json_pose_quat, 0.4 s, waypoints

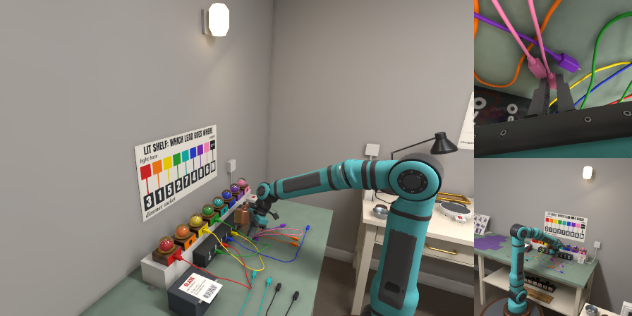R 605 77 16, 17 38 -91, -91 41 0, 12. Camera 6 828 681, 64 -71 -29, -74 -67 1
{"arm": {"position": [0.605, 0.077, 0.016], "rotation": [0.179, -0.533, 0.819, 0.115], "gripper": 0.012}}

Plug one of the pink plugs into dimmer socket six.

{"arm": {"position": [0.604, 0.075, 0.030], "gripper": 0.000}}
